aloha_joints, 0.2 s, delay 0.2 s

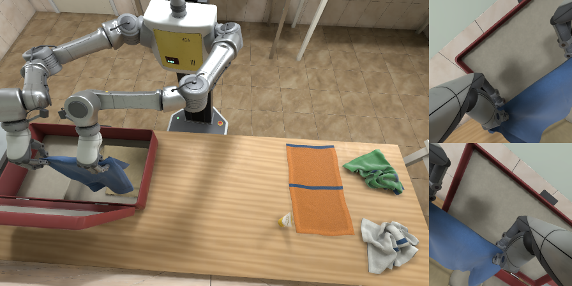R joints 69 66 -45 94 69 -78 36, 754 -360 393, 0 1 -100, 100 8 0, 3, tips 16 34 134, 25 53 135, 8 54 136, -11 51 132. L joints 99 11 -67 66 58 -90 78, 737 -161 396, -1 1 -100, -100 -8 1, 2, tips 16 -34 134, 25 -52 135, 7 -53 136, -11 -52 132. Torso joints 742. Base. Camera 952 278 1117, -45 -6 -89, -15 99 1
[1.734, 0.188, -1.169, 1.160, 1.015, -1.575, 1.363, 0.02, 0.016, -0.034, 0.134, 0.025, -0.052, 0.135, 0.007, -0.053, 0.136, -0.011, -0.052, 0.132, 1.209, 1.148, -0.779, 1.633, 1.205, -1.366, 0.631, 0.03, 0.016, 0.034, 0.134, 0.025, 0.053, 0.135, 0.008, 0.054, 0.136, -0.011, 0.051, 0.132, 0.742, 0.000, 0.000, 0.000]

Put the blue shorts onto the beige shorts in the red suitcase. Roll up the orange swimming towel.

[1.745, 0.150, -1.175, 1.093, 1.009, -1.548, 1.347, 0.00, 0.022, -0.079, 0.112, 0.018, -0.029, 0.122, 0.005, -0.038, 0.128, -0.011, -0.052, 0.131, 1.202, 1.151, -0.777, 1.601, 1.208, -1.348, 0.595, 0.00, 0.022, 0.079, 0.111, 0.018, 0.029, 0.122, 0.005, 0.038, 0.128, -0.011, 0.051, 0.132, 0.742, 0.000, 0.000, 0.000]
